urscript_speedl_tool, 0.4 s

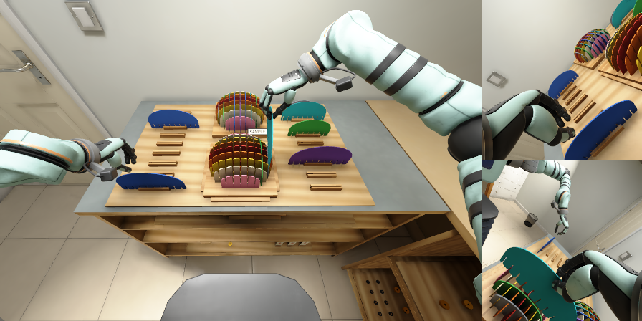R 83 282 376, -14 99 -5, -99 -14 -2, 0, tips 15 37 101, 19 46 103, 4 45 101. L -293 367 282, 0 99 12, 0 12 -99, 9, tips 13 -24 105, 19 -46 104, 4 -45 101. Base. Head 0 45. Camera 1370, 0 78 62, 100 0 0

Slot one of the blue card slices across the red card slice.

speedl(in_tool([-0.016, 0.088, 0.012, 0.01, 0.04, -0.20]), a=5) # right
rq_move(255) # right
set_thumb([0.000, 0.000, 0.000]) # right
set_index([0.000, 0.000, 0.000]) # right
set_middle([0.000, 0.000, 0.000]) # right
speedl(in_tool([-0.002, 0.000, 0.000, 0.00, 0.00, 0.00]), a=5) # left
rq_move(229) # left
set_thumb([0.000, 0.000, 0.000]) # left
set_index([0.000, 0.000, 0.000]) # left
set_middle([0.000, 0.000, 0.000]) # left
set_base([0.000, 0.000, 0.000])
set_head([0.00, 0.00])
